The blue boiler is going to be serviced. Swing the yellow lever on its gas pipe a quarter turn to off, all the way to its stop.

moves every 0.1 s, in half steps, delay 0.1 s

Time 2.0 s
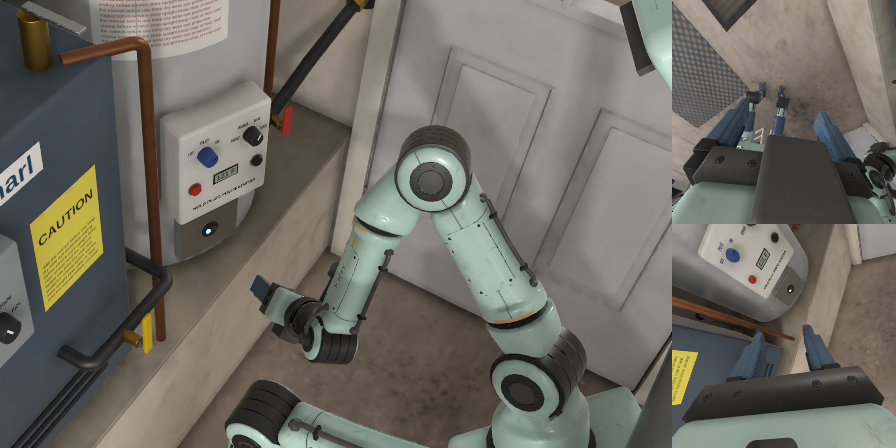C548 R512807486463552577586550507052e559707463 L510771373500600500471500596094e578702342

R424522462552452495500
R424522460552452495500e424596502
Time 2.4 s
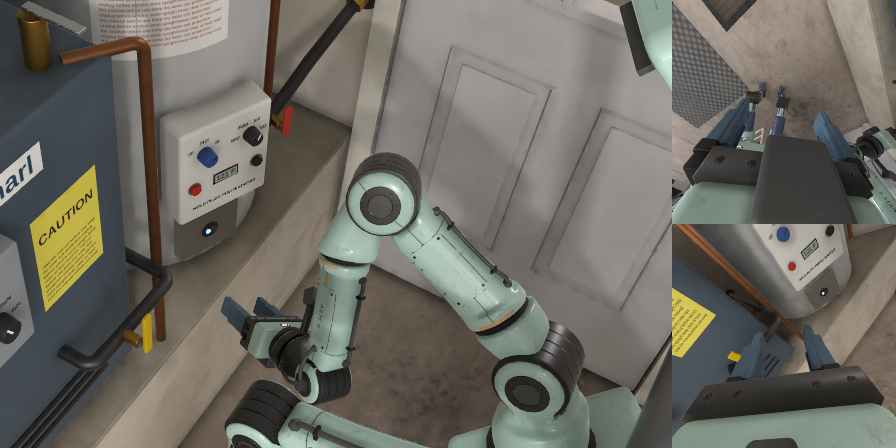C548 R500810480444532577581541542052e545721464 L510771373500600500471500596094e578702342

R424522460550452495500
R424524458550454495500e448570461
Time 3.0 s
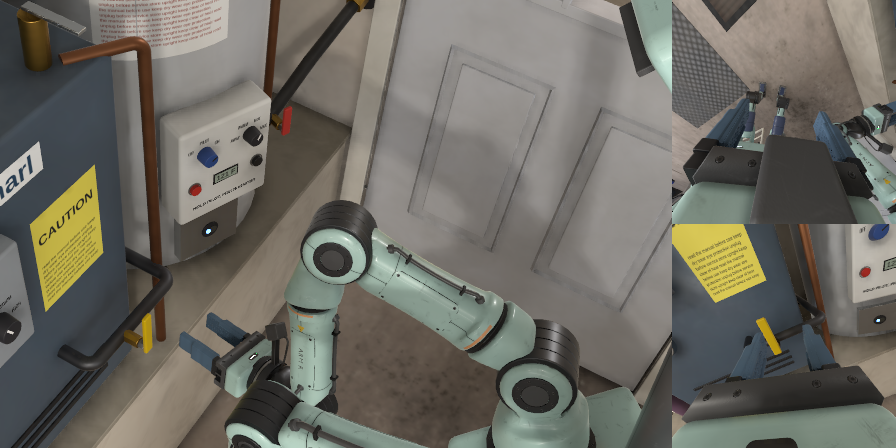C548 R483815470419507559559514580052e533738456 L510771373500600500471500596094e578702342

R459512476528474497500e477524445
R475506485
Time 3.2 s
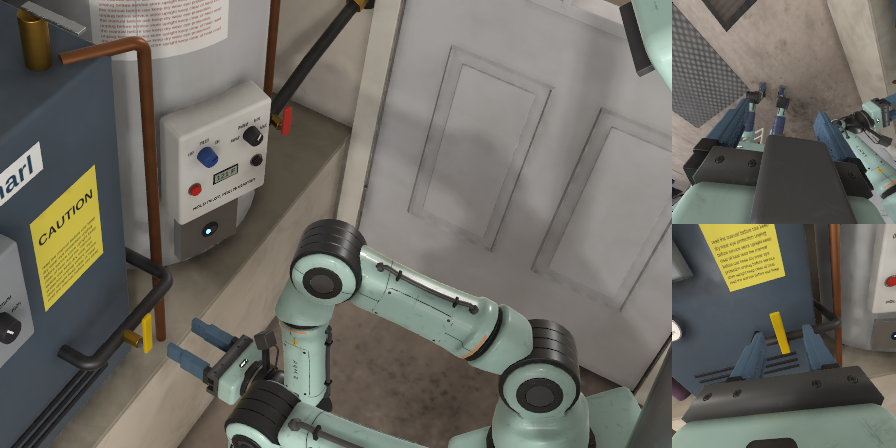C548 R478817468414502551551504586052e530741450 L510771373500600500471500596094e578702342

hold
hold
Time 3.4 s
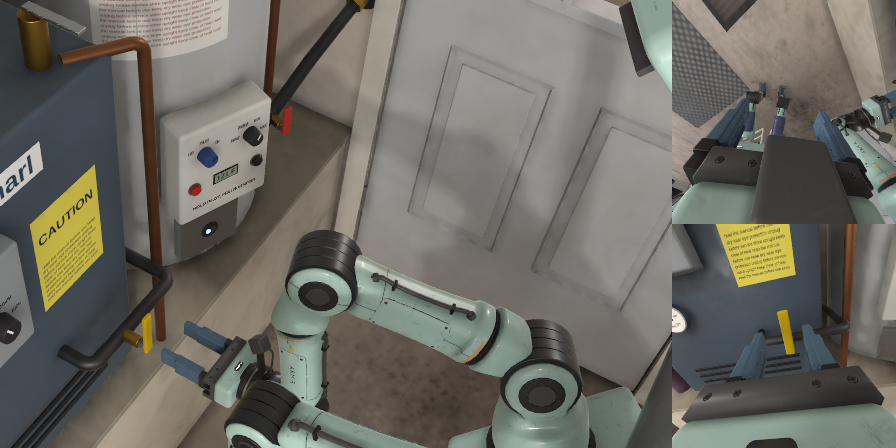C548 R476817466412500547547500588052e528743447 L510771373500600500471500596094e578702342

R500500500
hold
hold
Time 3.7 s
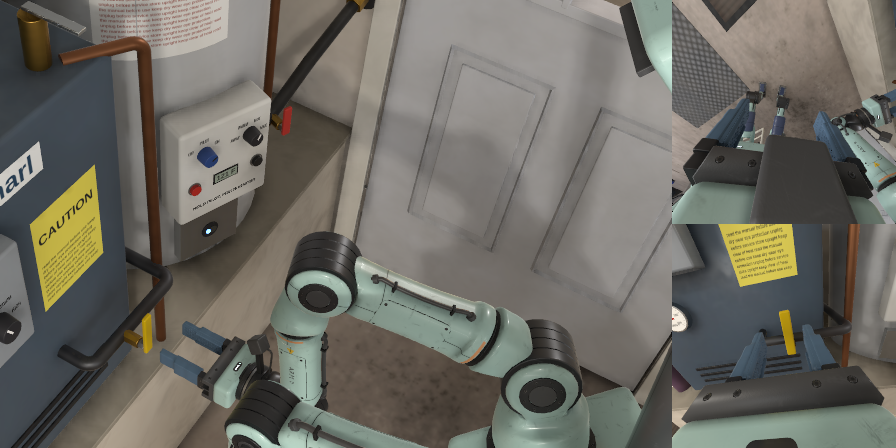C548 R476817466412500547547500588052e528743446 L510771373500600500471500596094e578703342

hold
R475500517e497498488
R448500533e495498474
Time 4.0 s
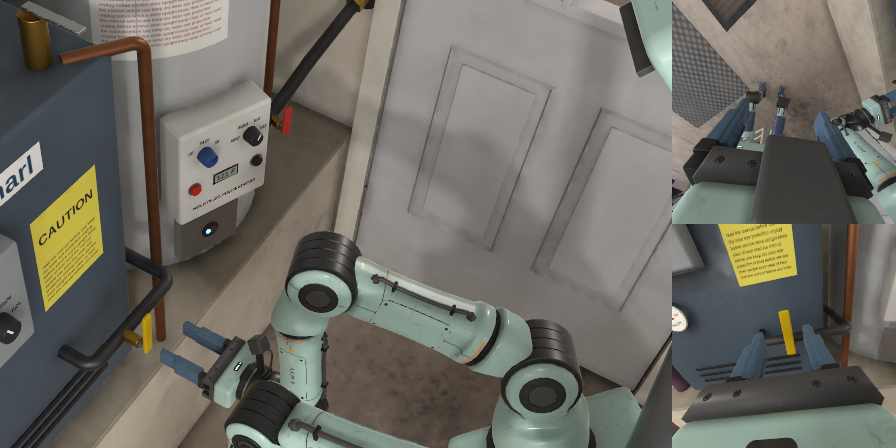C548 R476817466412500547547500588052e528743446 L510771373500600500471500596094e578703342

R424498546e492500468
R418498546500500500493
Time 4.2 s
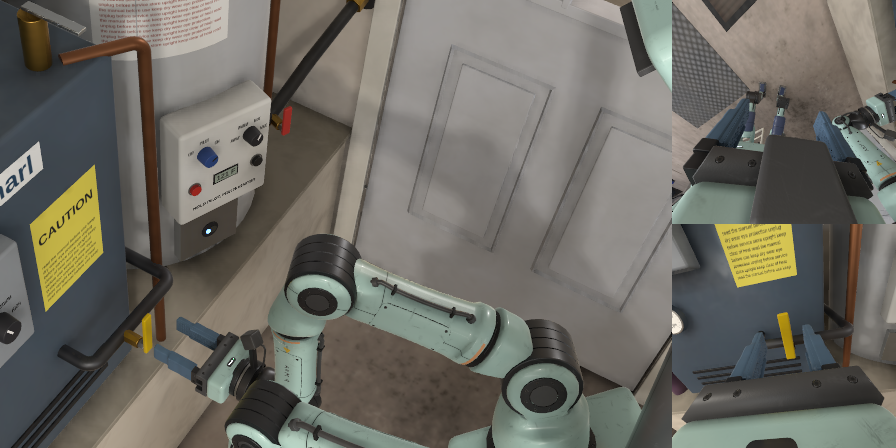C548 R472817469412500547547500588052e528743445 L510771373500600500471500596094e578702342

R432498538
R451498527500500500486
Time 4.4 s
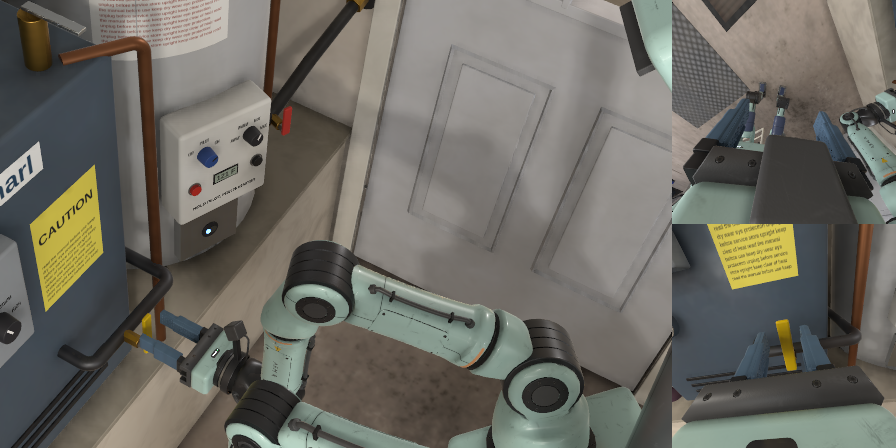C548 R465817472412500547547500588045e527743442 L510771373500600500471500596094e578702342

R473500517498500500500
R489500511494500502470
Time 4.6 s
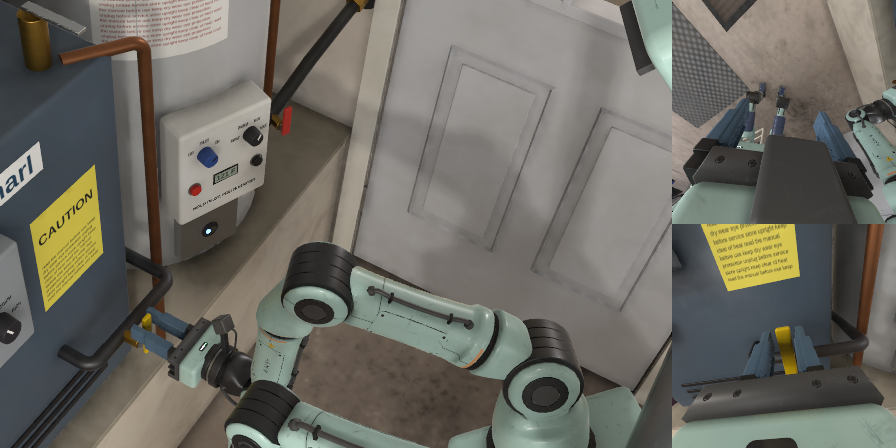C548 R461817474412500547547500588030e527744442 L510771373500600500471500596094e578702342

R499500512486500507500
R505502514475500513500
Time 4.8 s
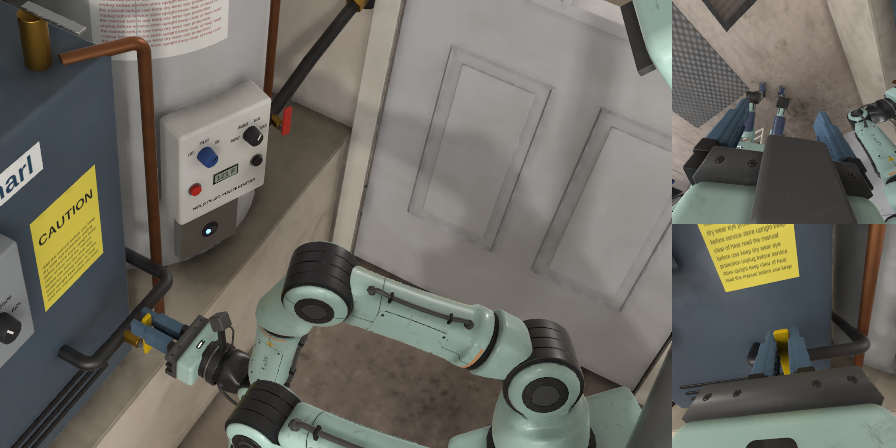C548 R461817475412500547547500588017e527744443 L510771372500600500471500596094e578702342

R507504522461500520500e505500520
R511506525453500524500e503502514
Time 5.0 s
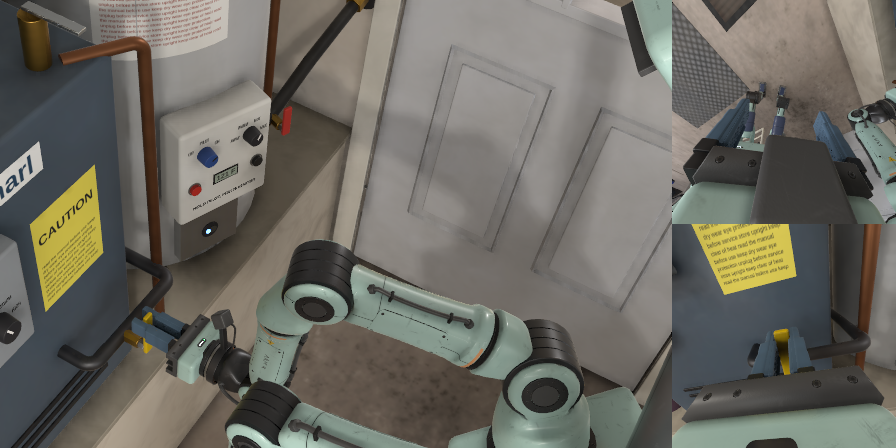C548 R461817476412500547547506588018e527744443 L510771372500600500471500596094e578702342

R511508527447500527500e500506504
R512510529445500529500e498508498
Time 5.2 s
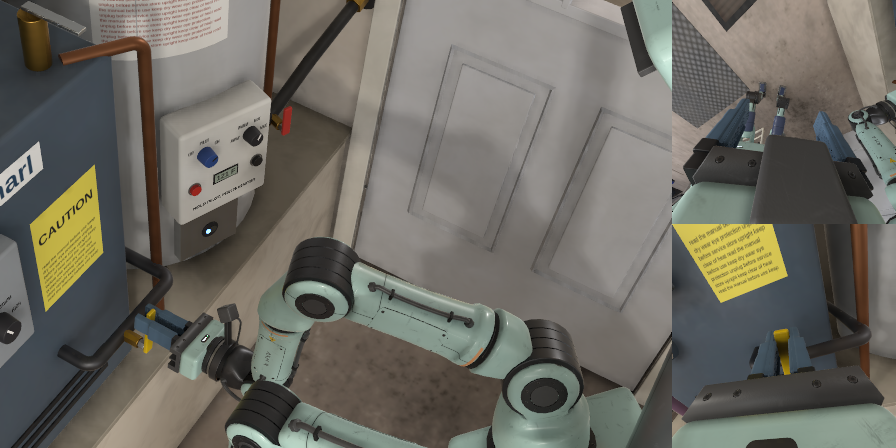C548 R462817478412500547546519587018e527744445 L511771372500600500471500596094e578702342

R511514527445500529500e496512494
R511516527445500529500e494516494
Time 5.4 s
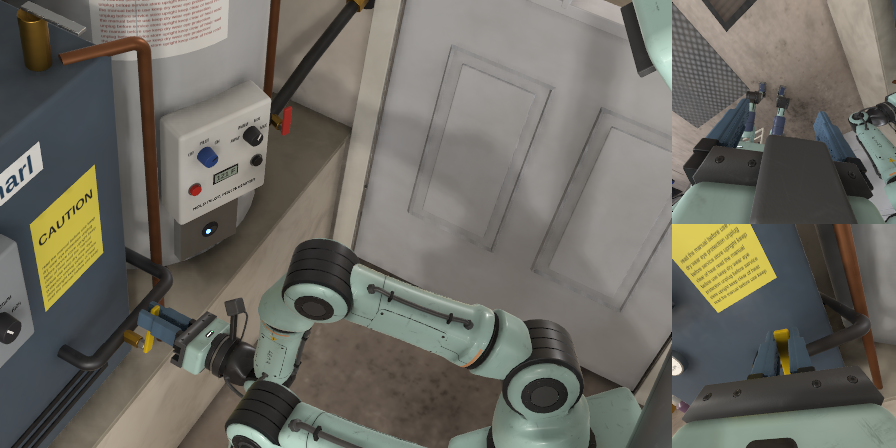C548 R463818480412500547544533583018e527744444 L510771372500600500471500596094e578702342

R511518525445500529500e494518496
R509520526445500529500e494522496
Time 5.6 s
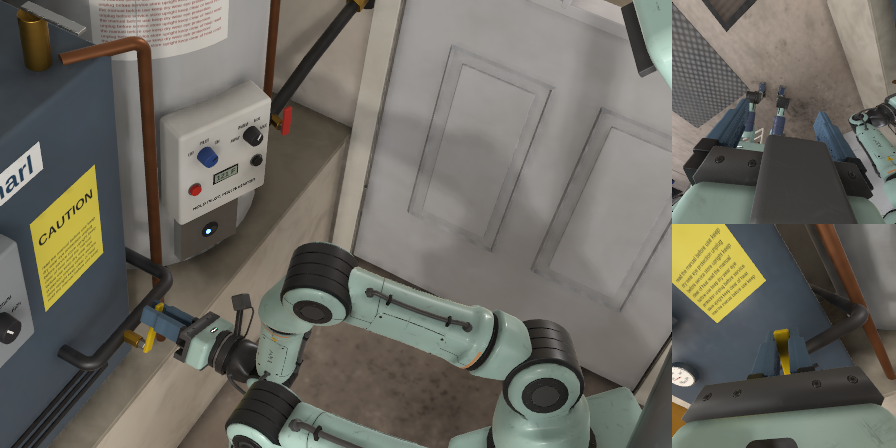C548 R464819482412500547542547578018e527745444 L511771372500600500471500596094e578702342

R509522524445500529500e494524498
R509524522445500529500e494528498
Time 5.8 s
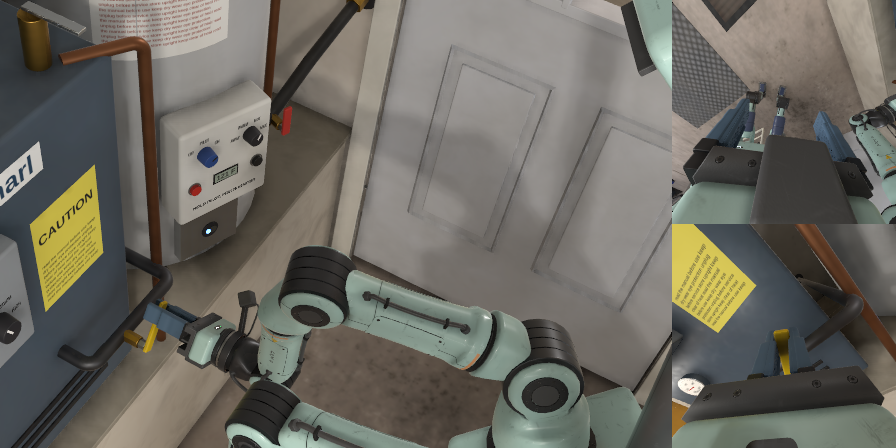C548 R465820484412500547538559571018e526746443 L510771372500600500471500596094e578702342

R507526520445500529500e494530500
R507528520446500531500e496530504
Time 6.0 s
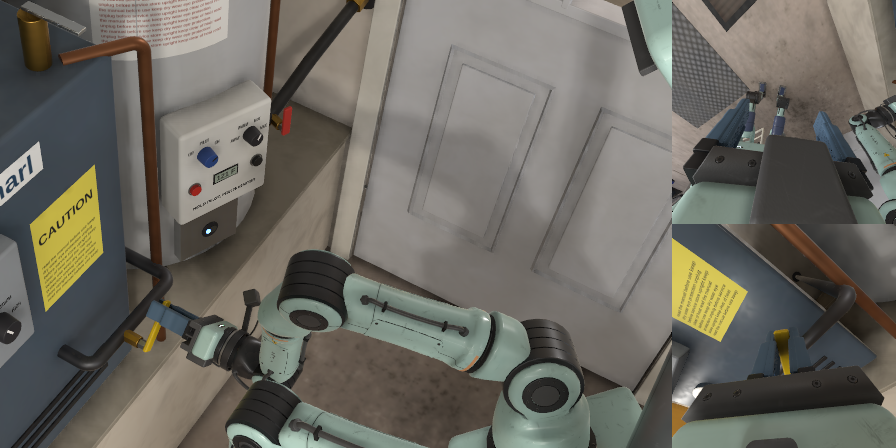C548 R466821485412500547533571562018e526748443 L511771372500600500471500596094e578702342

R505530518446500531500e496530506
R505530516446500531500e496532506
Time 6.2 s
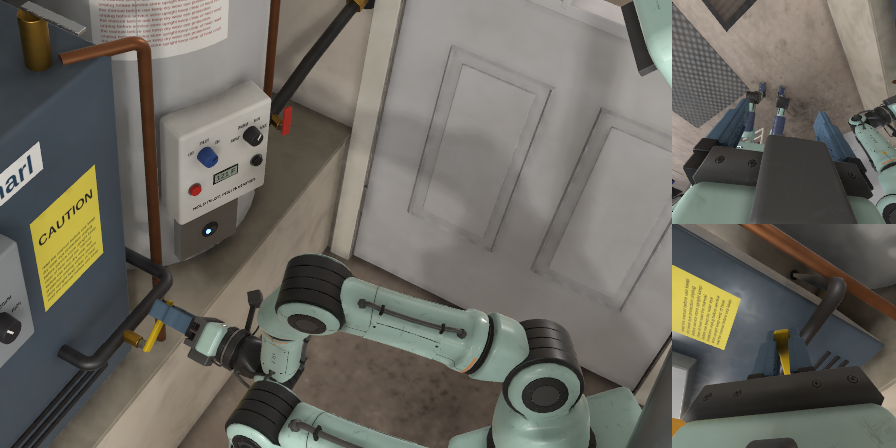C548 R467823487412500547528580552018e526750443 L511771372500600500471500596094e578702342

R503532512447500529500e496532506
R503532510447500529500e496532506
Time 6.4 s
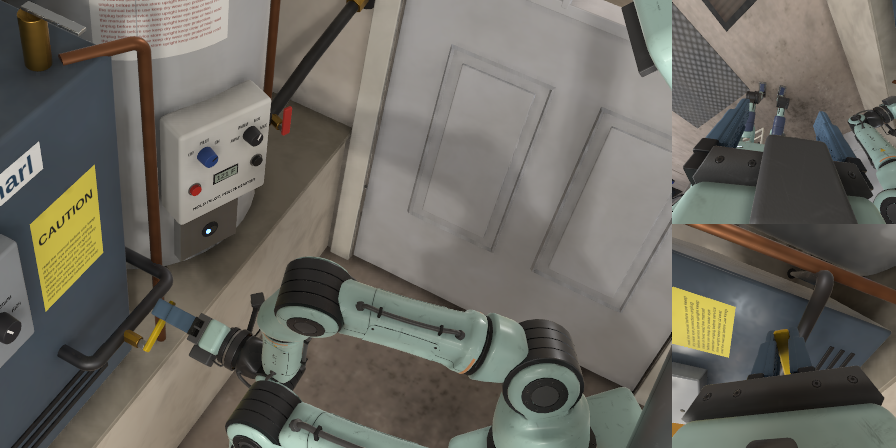C548 R468825488412500547522589541018e525752443 L511771372500600500471500596094e578702342

R500534508447500529500e499530510
R500534506447500529500e498534508
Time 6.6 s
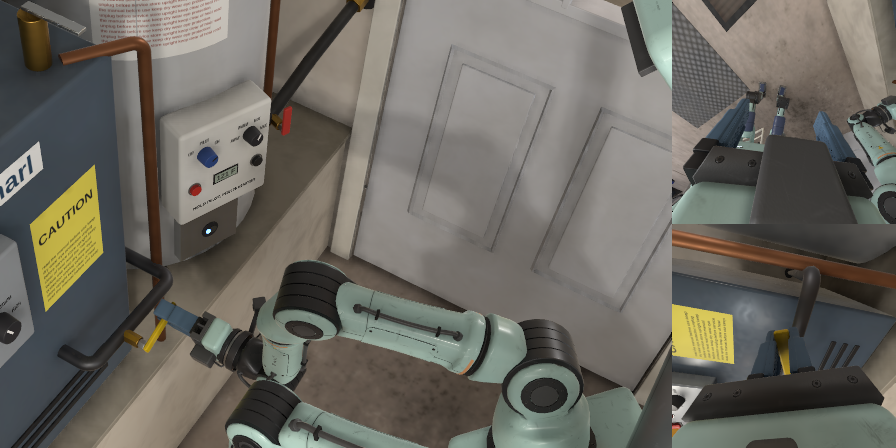C548 R468827489412500547516594529018e525754444 L511771372500600500471500596094e578702342

R498534504445500529500e498534508
R498534502447500529500e498532506
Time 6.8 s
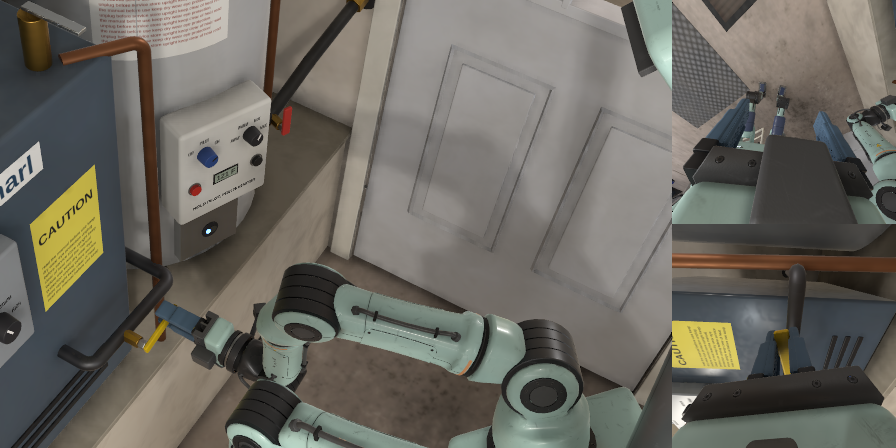C548 R468830489412500547509598517018e525757444 L511771372500600500471500596094e578702342

R496532500451500527500e498532506
R496528498457500524500e500526508
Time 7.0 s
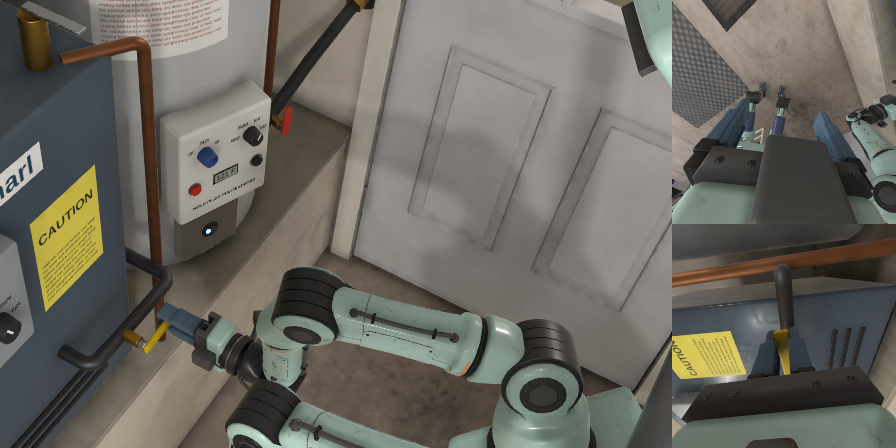C548 R468832489412500547502600504018e525759445 L511771372500600500471500596094e578702342

R494524498465500520500e500522506
R496524498469500516500
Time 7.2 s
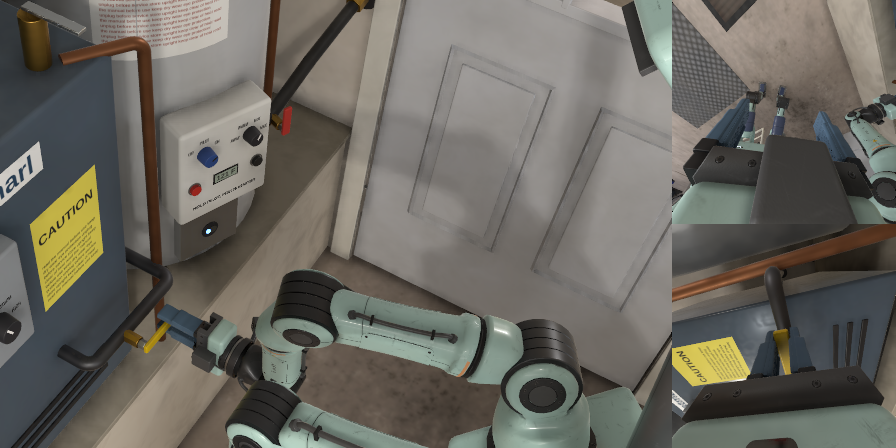C548 R468833489412499547497600496019e525761445 L511771372500600500471500596094e578702342

R496524498
R496524498
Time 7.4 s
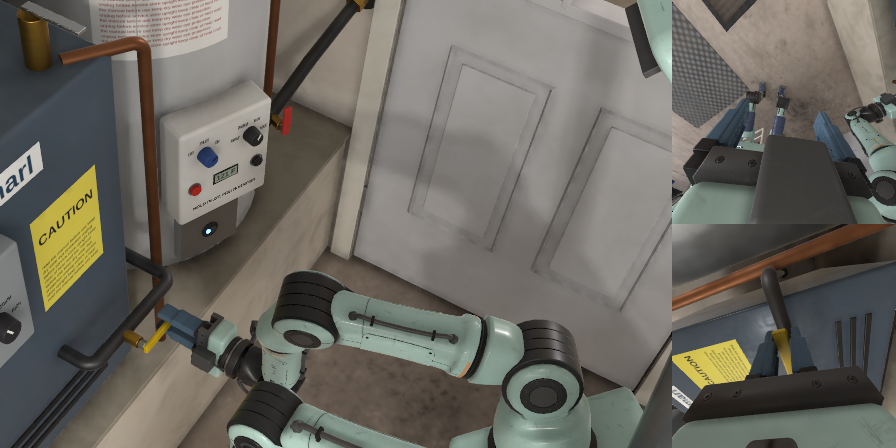C548 R468833489412498547492599490021e525761445 L511771372500600500471500596094e578702342

hold
hold
